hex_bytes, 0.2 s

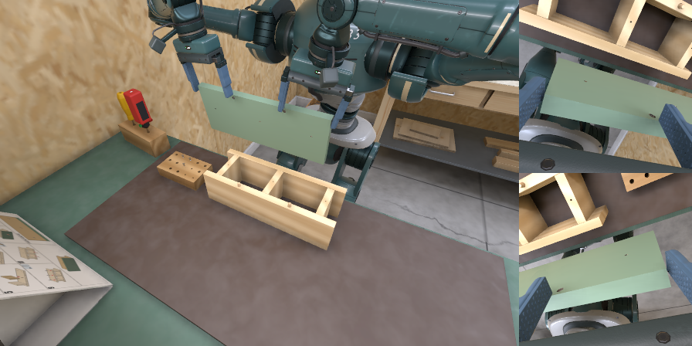R -128 284 602, 17 98 -3, -78 15 61, 110. L 100 287 480, -12 98 13, -93 -16 34, 110. Base. Camera 1429, -1 70 72, 100 2 0

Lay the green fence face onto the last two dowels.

8008008008008008000008008008008008008000007F382A800
